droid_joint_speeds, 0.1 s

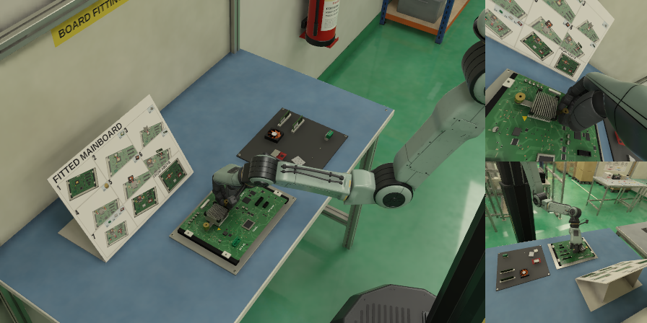R joints -6 16 87 -27 -75 46, 675 -16 52, 2 -1 -100, 77 -63 2, 7, tips 20 43 149, 31 68 150, 8 70 149, -14 52 68. Torso joints 766. Camera 454 1084 1387, 11 -69 -72, -99 -16 1

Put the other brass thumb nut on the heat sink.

[0.01, -0.01, 0.02, 0.01, 0.00, -0.01, 1.00, -0.010, -0.034, 0.009, 0.003, 0.013, 0.006, 0.001, 0.010, 0.005, 0.000, 0.000, 0.000, 0.000]
